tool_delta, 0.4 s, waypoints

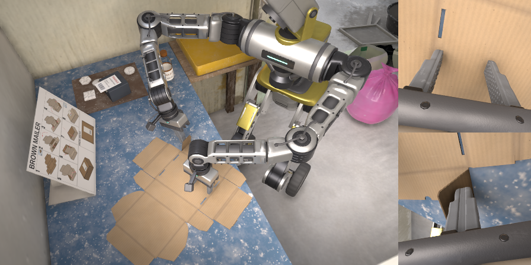R -110 926 681, 28 94 -20, -75 34 56, 0. L -40 961 503, 0 100 -1, -80 0 60, 57. Base. Camera 975, -4 79 61, 100 5 0

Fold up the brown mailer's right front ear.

R501483531500500500501 L498502511500499500501 B500500500
